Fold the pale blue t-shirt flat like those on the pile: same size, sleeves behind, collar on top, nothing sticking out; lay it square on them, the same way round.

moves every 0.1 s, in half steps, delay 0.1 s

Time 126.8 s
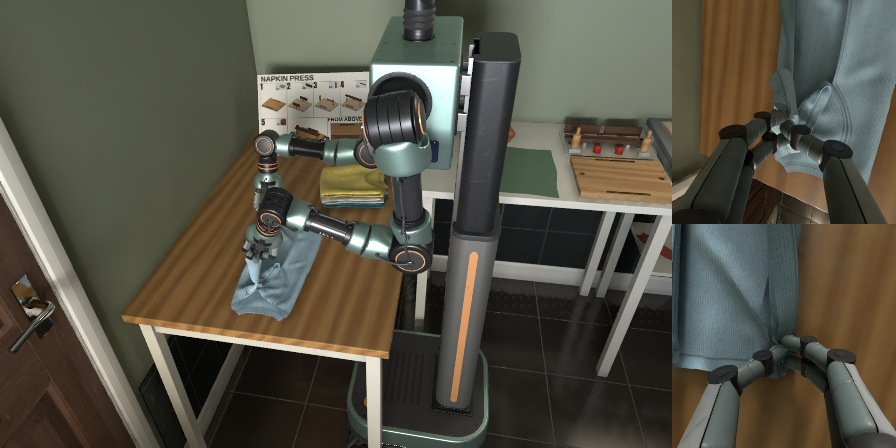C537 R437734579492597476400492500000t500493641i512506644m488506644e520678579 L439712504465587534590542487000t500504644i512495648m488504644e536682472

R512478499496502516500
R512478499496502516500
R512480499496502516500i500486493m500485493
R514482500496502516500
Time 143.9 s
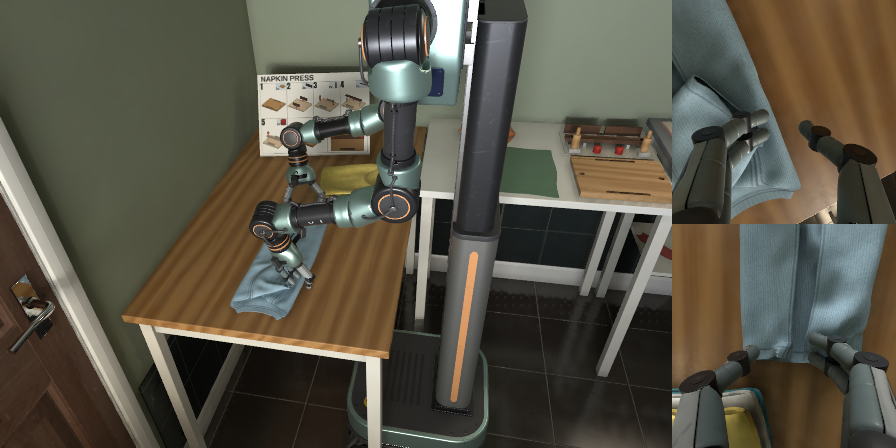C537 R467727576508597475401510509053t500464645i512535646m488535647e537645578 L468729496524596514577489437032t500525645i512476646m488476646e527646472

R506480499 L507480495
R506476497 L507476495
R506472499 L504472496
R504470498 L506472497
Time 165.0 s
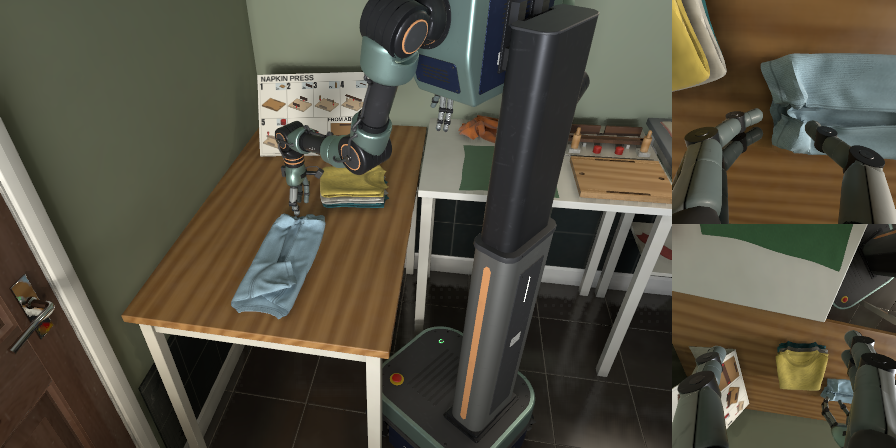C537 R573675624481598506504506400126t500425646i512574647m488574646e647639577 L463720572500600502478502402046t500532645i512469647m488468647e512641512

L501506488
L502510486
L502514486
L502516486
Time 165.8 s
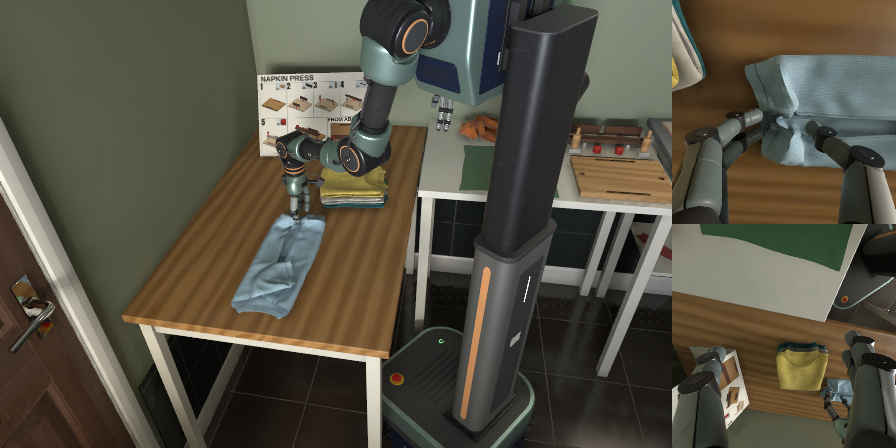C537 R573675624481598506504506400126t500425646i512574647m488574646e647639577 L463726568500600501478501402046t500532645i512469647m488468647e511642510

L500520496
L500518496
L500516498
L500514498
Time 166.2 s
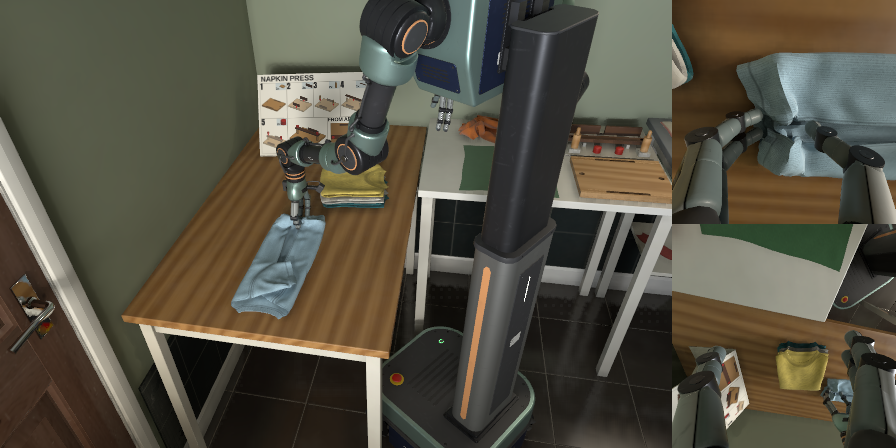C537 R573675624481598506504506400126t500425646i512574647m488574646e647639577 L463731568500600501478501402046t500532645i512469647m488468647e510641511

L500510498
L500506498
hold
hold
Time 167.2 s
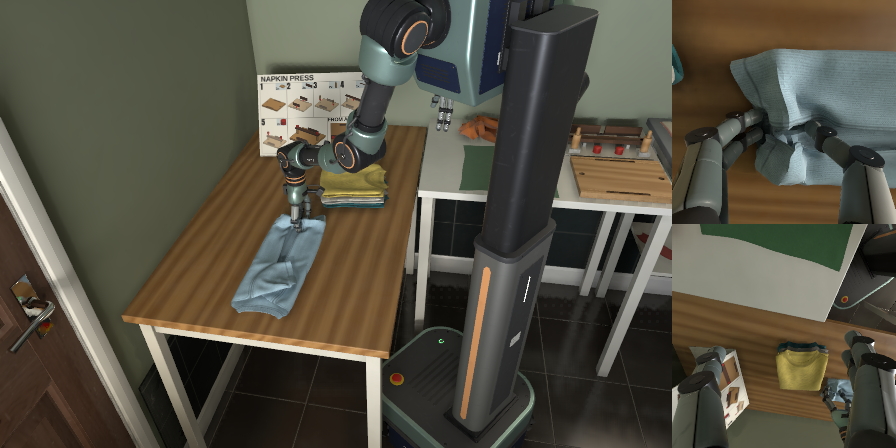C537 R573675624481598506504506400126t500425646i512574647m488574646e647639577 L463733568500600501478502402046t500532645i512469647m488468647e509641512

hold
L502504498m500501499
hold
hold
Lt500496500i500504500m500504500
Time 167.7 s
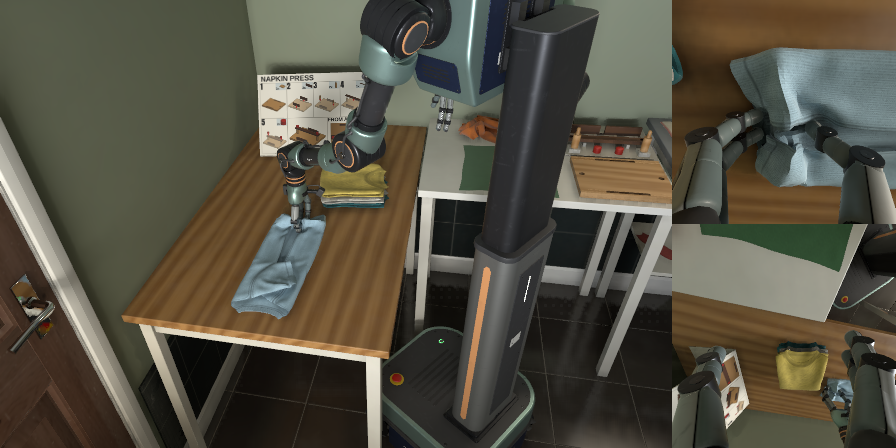C537 R573675624481598506504506400126t500425646i512574647m488574646e647639577 L463734568500600501478501402046t500532645i512469647m488469646e508640513

L500502496t500495500i500505500
L501502494i500505500m500504500
Lt500495500i500505500m500504500
L501502494t500495500i500505500m500504500
L501502494t500495500i500505500m500504500
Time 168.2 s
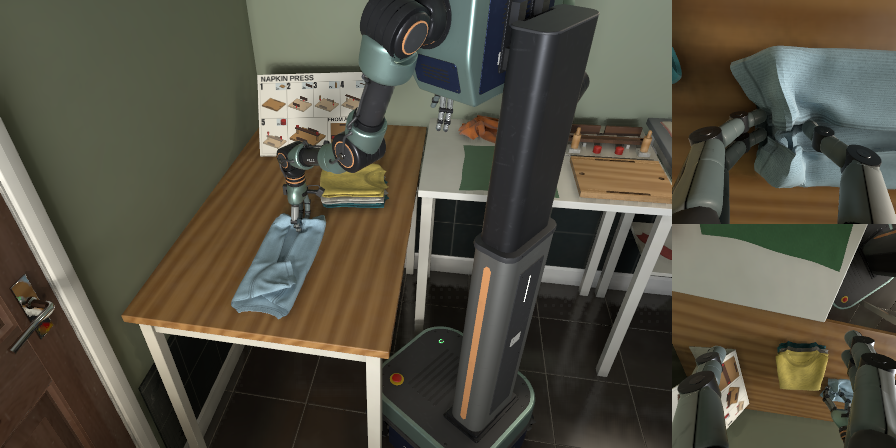C537 R573675624481598506504506400126t500425646i512574647m488574646e647639577 L463734568500600501478501402038t500529645i512473647m488473646e508640512

L501504492t500495500i500505500m500504500
Lt500495500i500505500m500504500
L503502494t500495500i500505500m500504500
L503502494t500495500i500505500m500504500
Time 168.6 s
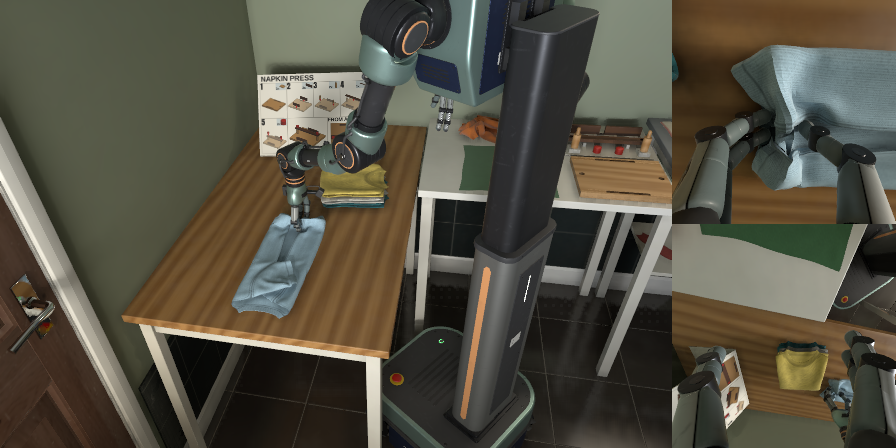C537 R573675624481598506504506400126t500425646i512574647m488574646e647639577 L462734567500600501478501402028t500524645i512479646m488478646e508641512

L501502494t500495500i500505500m500504500
L501502494t500495500i500505500m500504500
L501504494t500495500i500505500m500504500
L503502494t500495500i500505500m500504500
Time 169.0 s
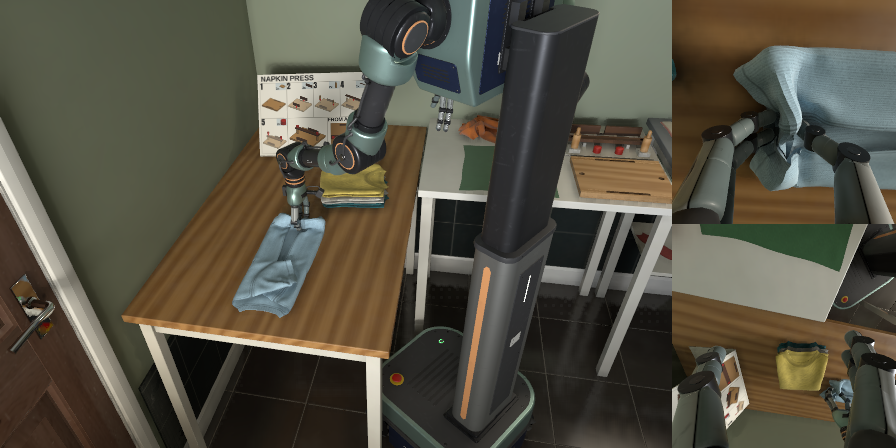C537 R573675624481598506504506400126t500425646i512574647m488574646e647639577 L462734567500600501478501402017t500518646i512485646m488483646e508641511

L503502494t500495500i500505500m500504500
Lt500495500i500505500m500504500
L500502496t500495500i500505500m500504500
Lt500494500i500505500m500504500
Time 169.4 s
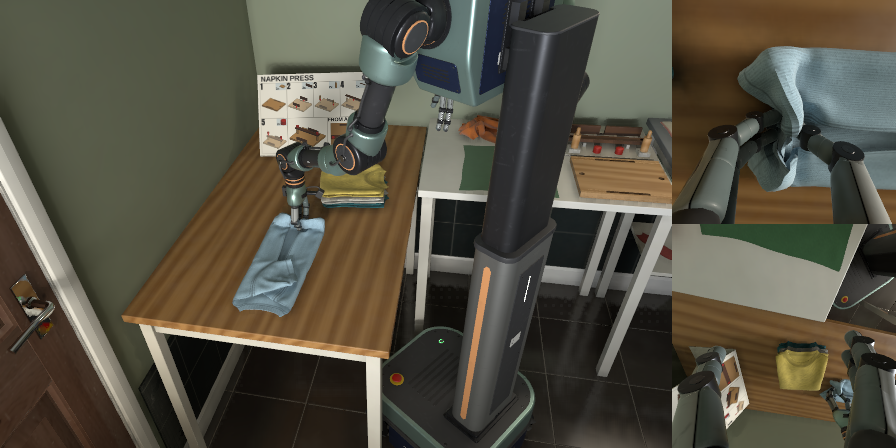C537 R573675624481598506504506400126t500425646i512574647m488574646e647639577 L462734566500600501478501402009t500514646i512489647m488486646e509641511

Lt500494500i500505500m500505500
Lt500499499i500506499m500505500
L502504496i500507499m500505500
L502504496i500502499m500506500
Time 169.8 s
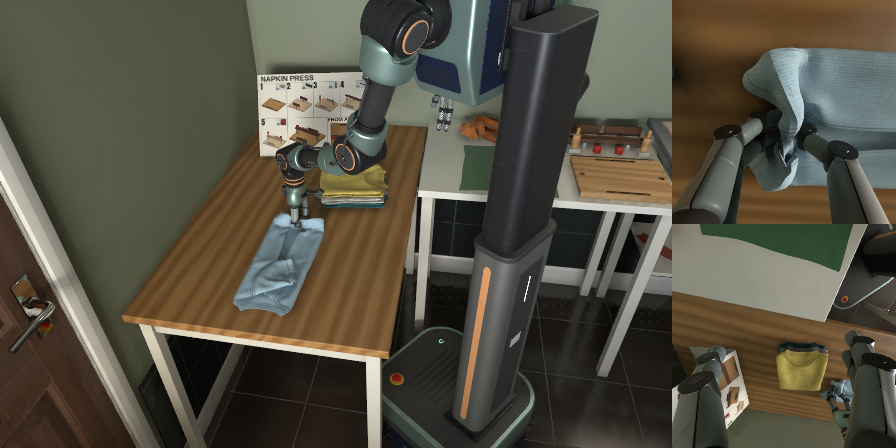C537 R573675624481598506504506400126t500425646i512574647m488574646e647639577 L462733566500600501478501402004t500512647i512491648m488490647e509641511

L502502496m500506499
Lm500506499
Li500502499m500502499
Lt500492497i500507497m500505497
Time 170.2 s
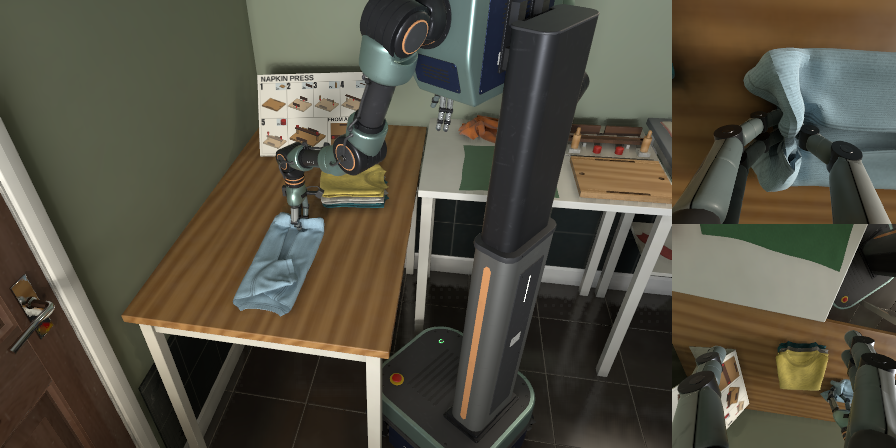C537 R573675624481598506504506400126t500425646i512574647m488574646e647639577 L462734566500600502478502402003t500514646i512492647m488495647e509641510

Lt500487494i500511495m500509495
Lt500483492i500514494m500513494
hold
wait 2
L500494496502500500500
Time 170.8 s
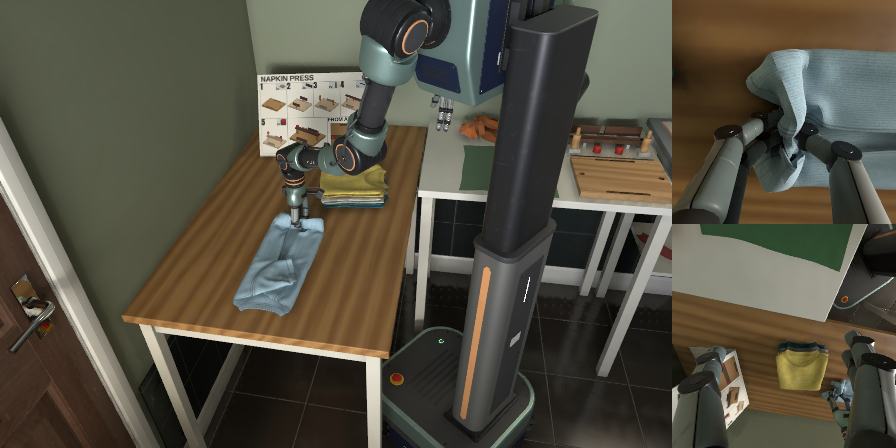C537 R573675624481598506504506400126t500425646i512574647m488574646e647639577 L462734566500600501478502402001t500512645i512493646m488496646e509641510

L500488496
L501484494504502498500
L501480494504502498500
L501478494504500498500
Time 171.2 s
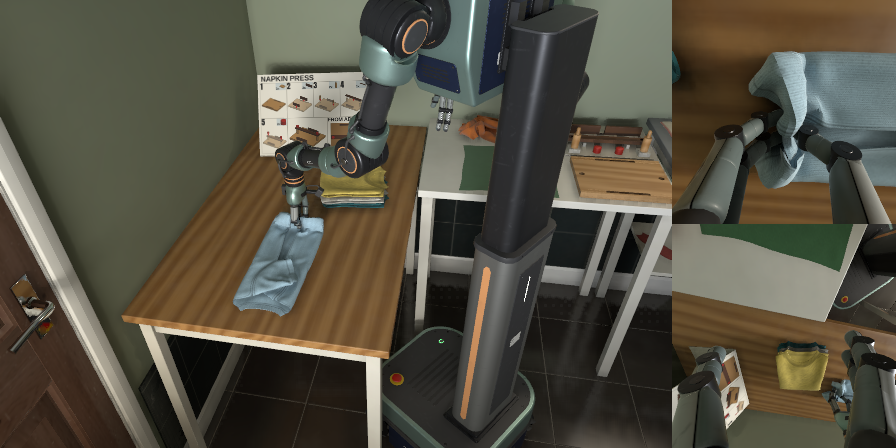C537 R573675624481598506504506400126t500425646i512574647m488574646e647639577 L462731565501600503478504403001t500512645i512493647m488496646e510642509

L501478494504500498500
L499478492506500499500
L497478492506500499500
L499478490506500499500
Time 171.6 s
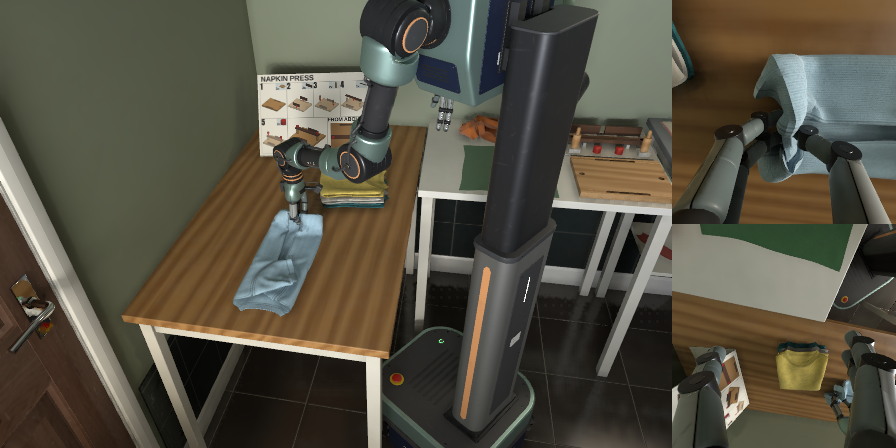C537 R573675624481598506504506400126t500425646i512574647m488574646e647639577 L462727565502600507478507403001t500512645i512493647m488496646e511643505

L499478490506500499500
L497478488508500499500
L496476485508500497500
L496474481508500497500
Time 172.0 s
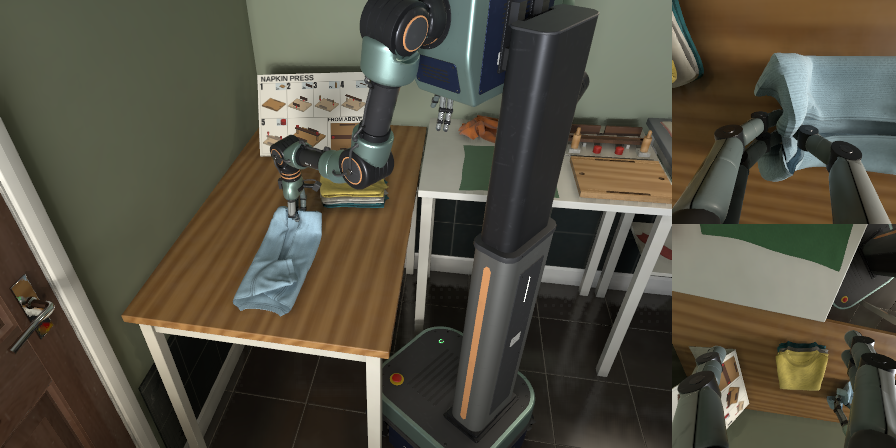C537 R573675624481598506504506400126t500425646i512574647m488574646e647639577 L461722562503599512478513403001t500512645i512493647m488496646e512644498

L496474479510500497500
L496474477510500497500
L495476473510500497500
L493480471510500497500
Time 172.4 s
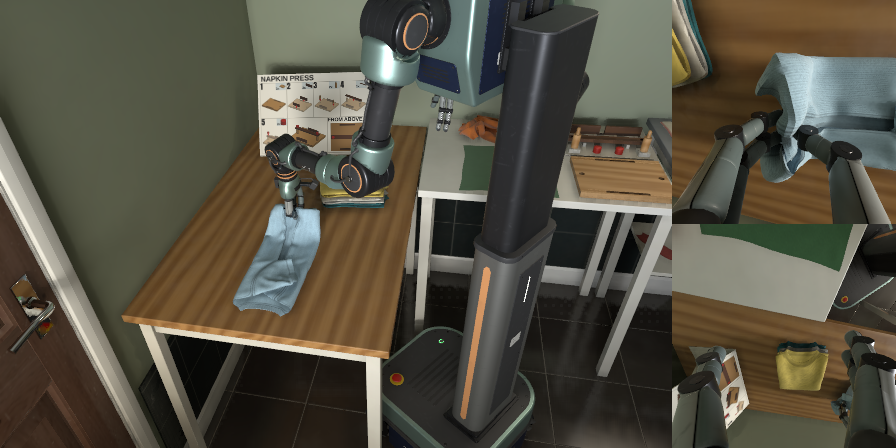C537 R573675624481598506504506400126t500425646i512574647m488574646e647639577 L461717558505598519478520404001t500512645i512493647m488496646e511645490

L493484471512500497500
L495490471512500497500
L493494469512500497500
L493496469510500497500
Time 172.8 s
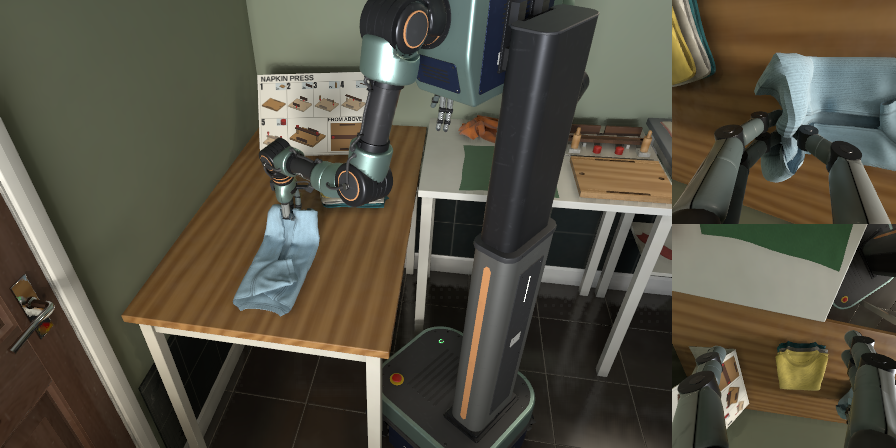C537 R573675624481598506504506400126t500425646i512574647m488574646e647639577 L459715553506596526479527406000t500512645i512493647m488496646e510645483

L493498469510500497500
L493498469512500499500
L494500465512500497500
L492500463510500497500
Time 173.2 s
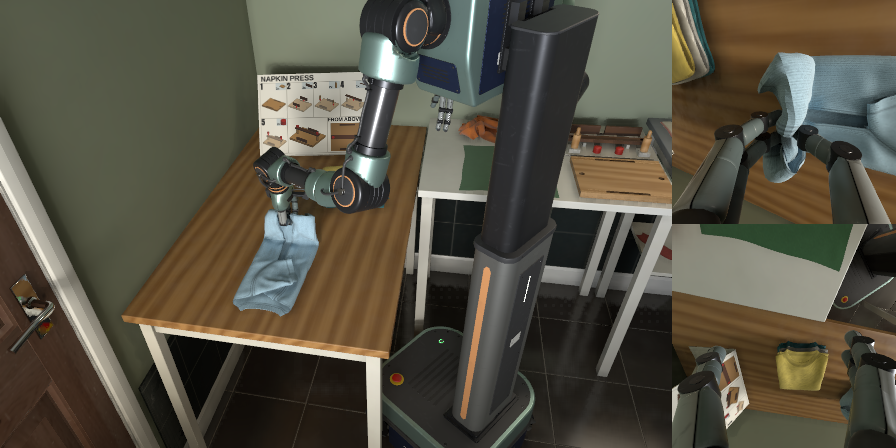C537 R573675624481598506504506400126t500425646i512574647m488574646e647639577 L458715547508594534479535409000t500512645i512493647m488496646e508643473

L492500465510500497500
L496498477
hold
hold
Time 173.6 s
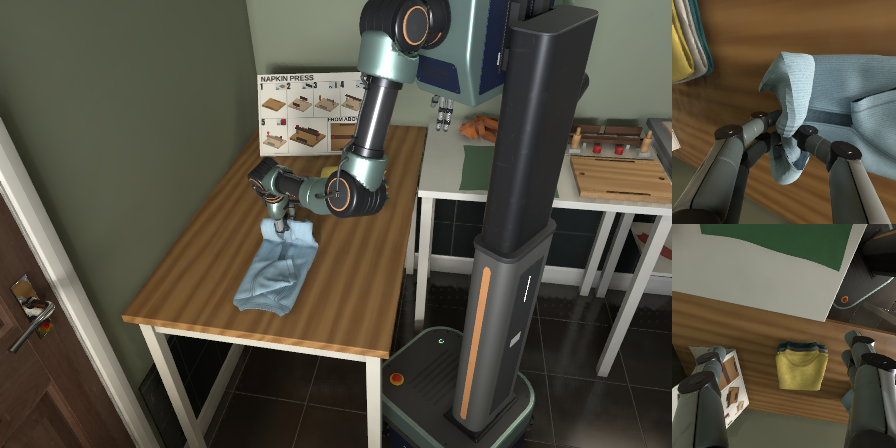C537 R573675624481598506504506400126t500425646i512574647m488574646e647639577 L456715542509592539480540411000t500512645i512493647m488496646e505640465

hold
hold
L500498498
hold
hold
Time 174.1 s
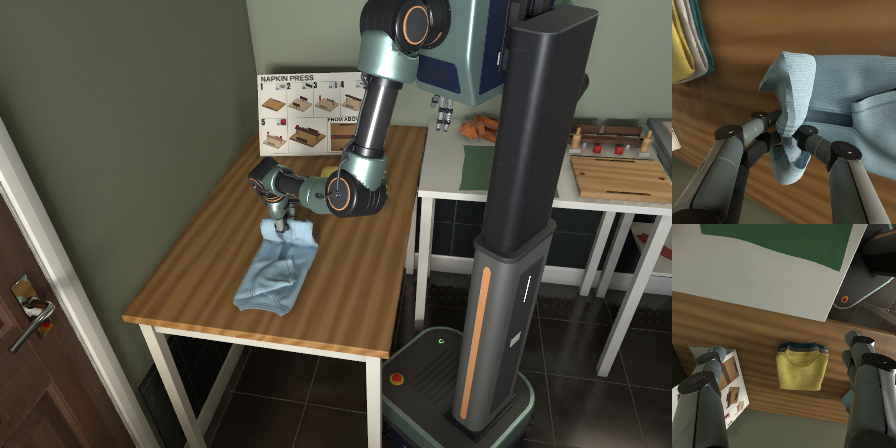C537 R573675624481598506504506400126t500425646i512574647m488574646e647639577 L457715542509592539480540411000t500512645i512493647m488496646e505640465

hold
L498498486506500501500
L495498473510500499500
L492498463510500497500
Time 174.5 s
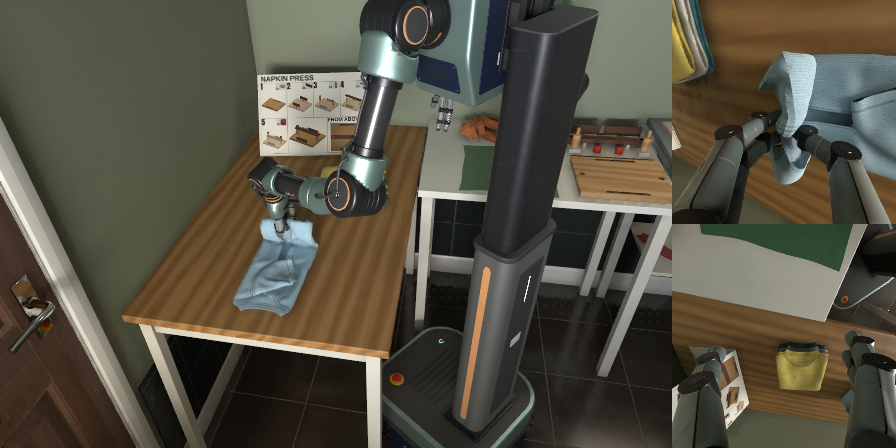C537 R573675624481598505504506400126t500425646i512574647m488574646e647639577 L456715540509591541480542412000t500512645i512493647m488496646e504639461

L492498465510500497500
L492500465510500497500
L494502467510500499500
L494502467510500499500
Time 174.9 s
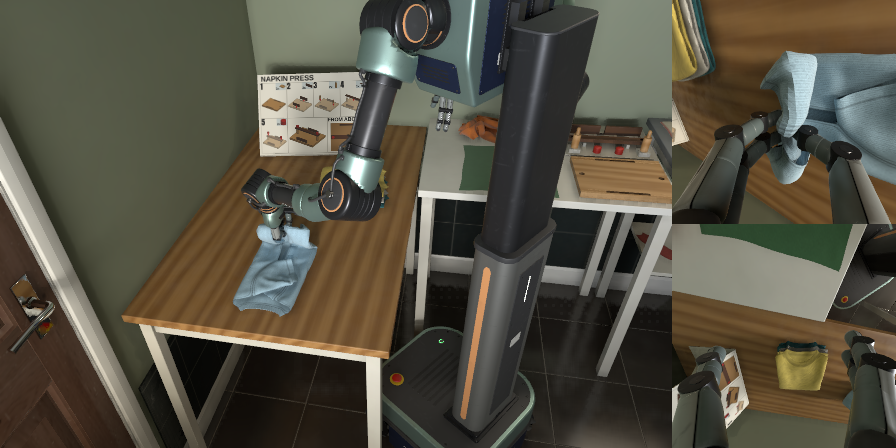C537 R573675624481598506504506400126t500425646i512574647m488574646e647639577 L454715535511588547481548414000t500512645i512493647m488496646e502636456

L494502467508500499500
L494504467508500497500
L493506469508502499500
L495506469508502499500
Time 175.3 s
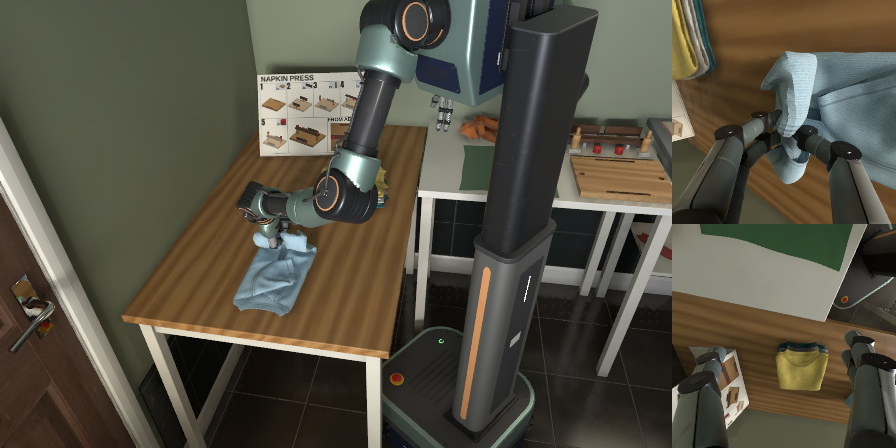C537 R573675624481598506504506400126t500425646i512574647m488574646e647639577 L453716528512585552481553417000t500511645i512493647m488496646e500633450

L495506469508500499500
L495506471508500497500
L495506471508500499500
L495504473506500499500
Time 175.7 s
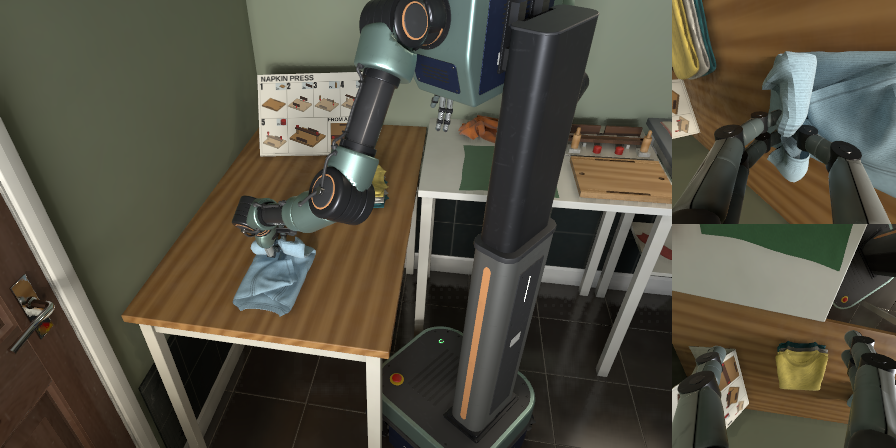C537 R573675624481598506504506400126t500425646i512574647m488574646e647639577 L451717522513581557482558421000t500511645i512493647m488496646e498630447

L495506473506500499500
L495504475506500499500
L495504475506500499500
L497504475506500499500
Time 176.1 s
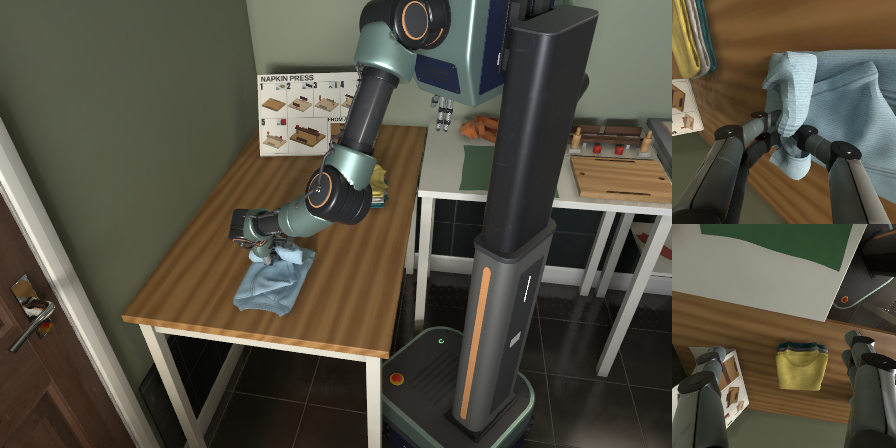C537 R573675624481598506504506400126t500425646i512574647m488574646e647639577 L450718517514578561482562424000t500511645i512493647m488496646e497629446

L496504477506500499500
L496504479
L496502479504500500500
L496502481504500500500
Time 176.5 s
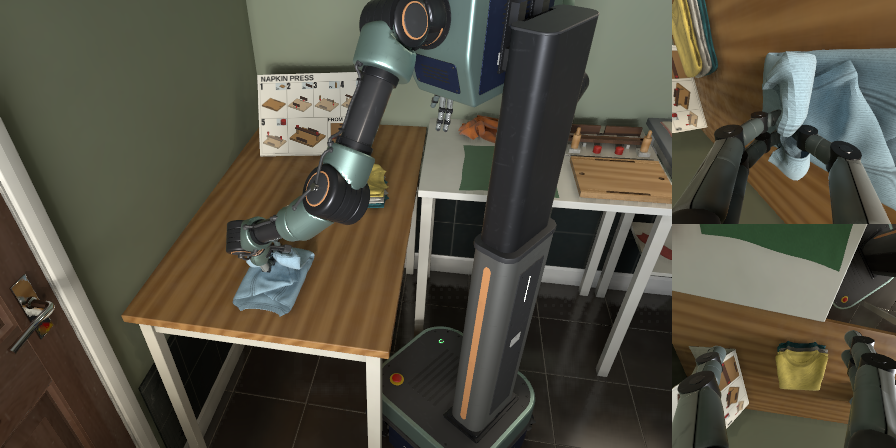C537 R573675624481598506504506400126t500425646i512574647m488574646e647639577 L449720512515576563483565426000t500511645i512493647m488496646e496628445

L498504482504500498500
L498502484504500498500
L498502486504500498500
L499500492
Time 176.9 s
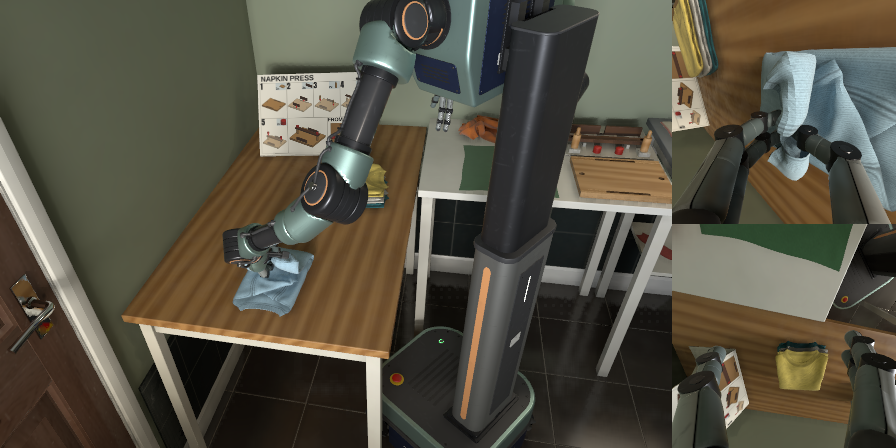C537 R573675624481598506504506400126t500425646i512574647m488574646e647639577 L448720509515574566483567428000t500511645i512493647m488496646e495627445

hold
hold
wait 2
L504500498
hold
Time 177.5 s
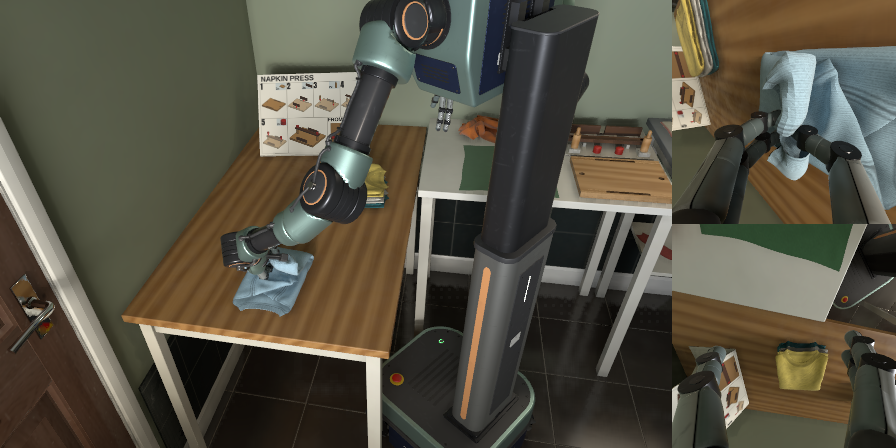C537 R573675624481598506504506400126t500425646i512574647m488574646e647639577 L448721508516573566484568429000t500511645i512493647m488496646e495627445

L502498500
hold
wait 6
L501500494502500500500
L501500490
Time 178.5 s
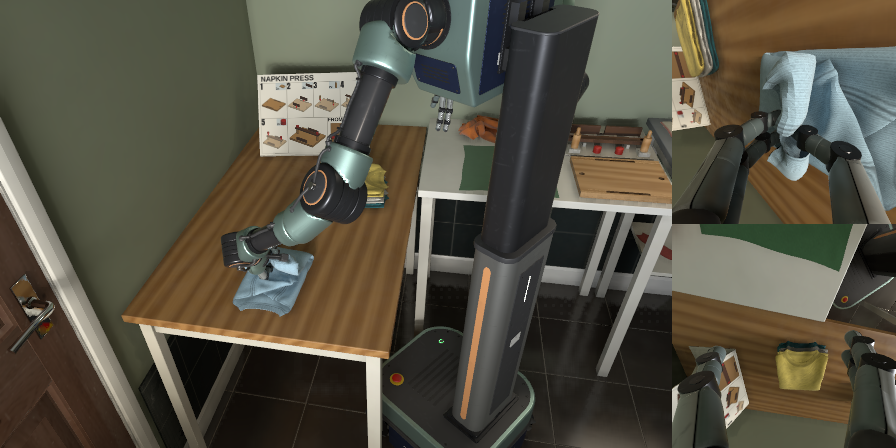C537 R573675624481598506504506400126t500425646i512574647m488574646e647639577 L448721508516573566484568429000t500511645i512493647m488496646e495627445

L499500488502500500500
L500500486504500500500
L498500484
L498500484504500500500
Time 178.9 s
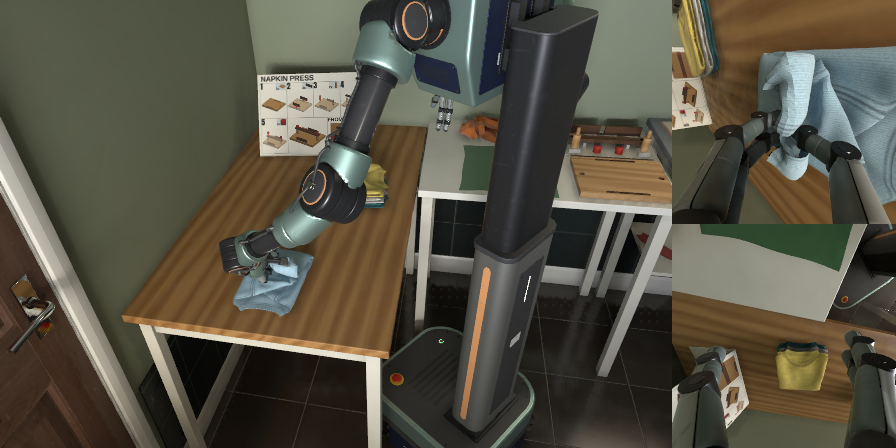C537 R573675624481598506504506400126t500425646i512574647m488574646e647639577 L447721505516572568484570430000t500511645i512493647m488496646e495627445

L498500484504500500500
L500502486504500498500
L500502486
L499500490502500500500
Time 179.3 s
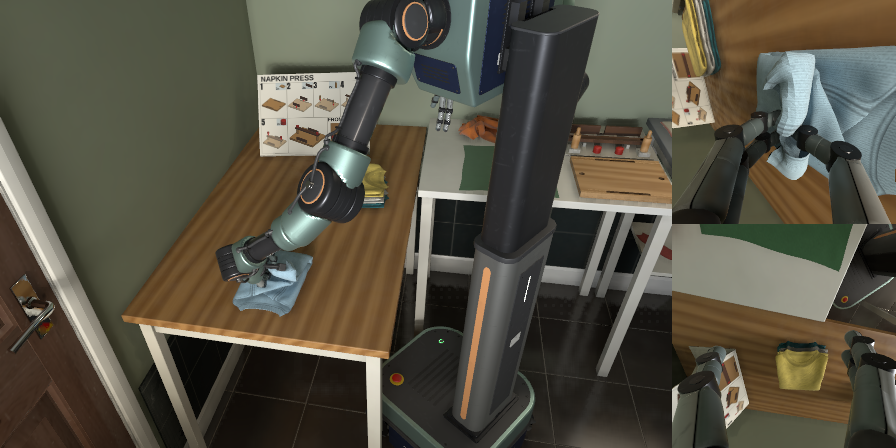C537 R573675624481598506504506400126t500425646i512574647m488574646e647639577 L447722502516570570484572432000t500511645i512493647m488496647e494627446

hold
L502498496
hold
hold
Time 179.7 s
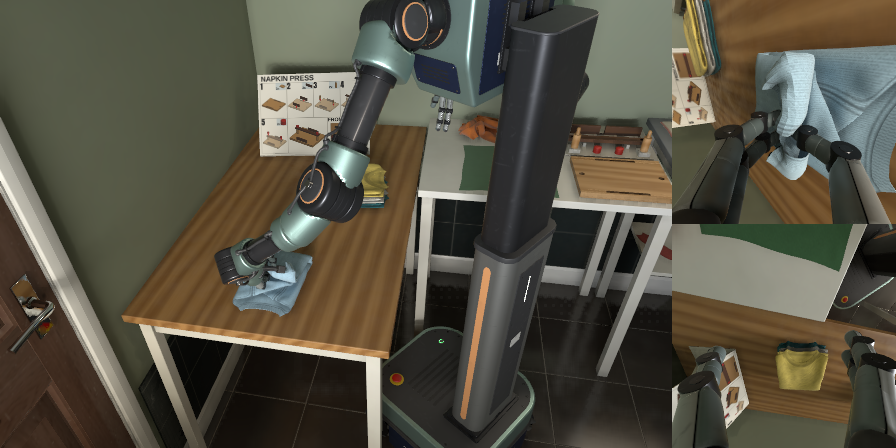C537 R573675624481598506504506400126t500425646i512574647m488574646e647639577 L446722501516569570484572432000t500511645i512493647m488496647e494627446

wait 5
L502496502t500488494i500510495m500508495
Lt500501498i500497498m500495498
L502494502t500515501i500483500m500480500
L504494504t500520502i500479500m500479501
L504494504t500519501i500480500m500478501
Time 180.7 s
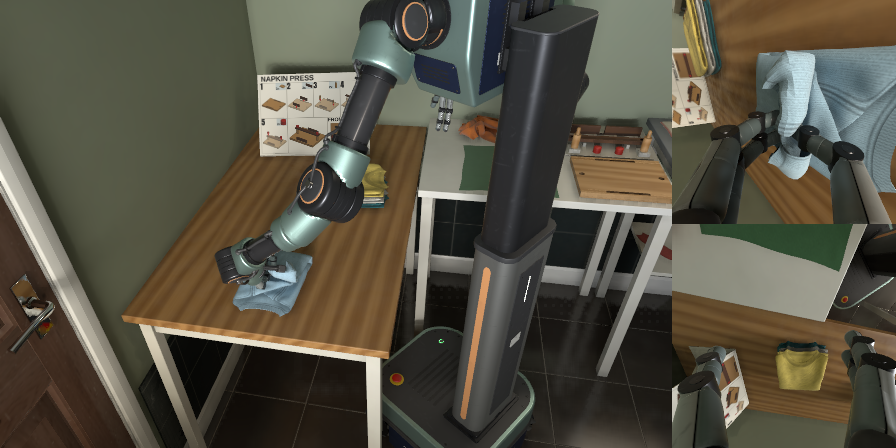C537 R573675624481598506504506400126t500425646i512574647m488574646e647639577 L447721502516570570484572432016t500518645i512485646m488486646e494627445

L504494502t500509500i500489500m500488500
L502494502
L502494504i500499500
L502494504
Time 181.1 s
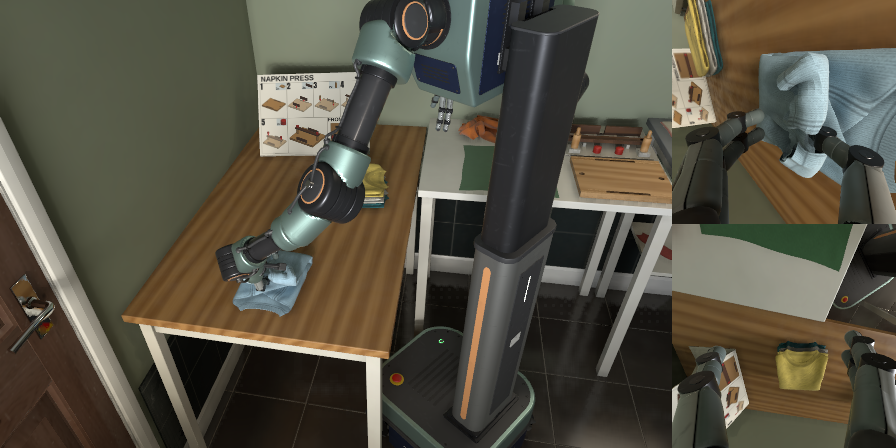C537 R573675624481598506504506400126t500425646i512574647m488574646e647639577 L447721502516570570484572432044t500531645i512470646m488470646e494627445

L502492504
L502494502
L504494502
L504494504
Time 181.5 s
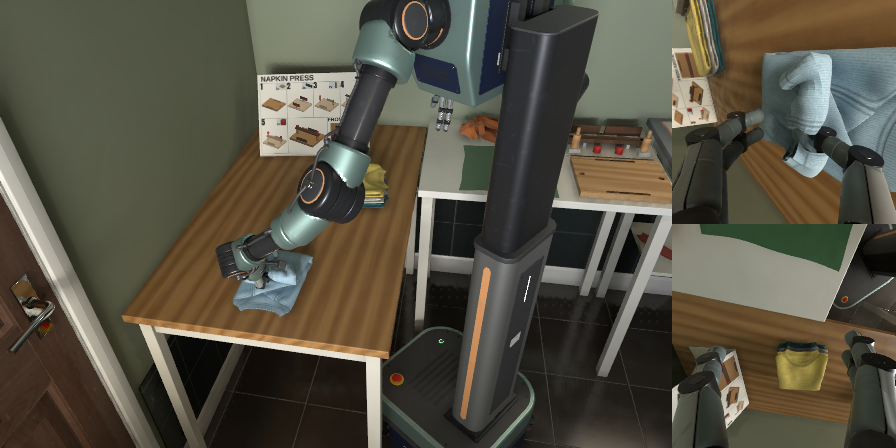C537 R573675624481598506504506400126t500425646i512574647m488574646e647639577 L447720503516570570484572432044t500531645i512470646m488470646e494626444

L504494504
L502494502
L502494502
hold
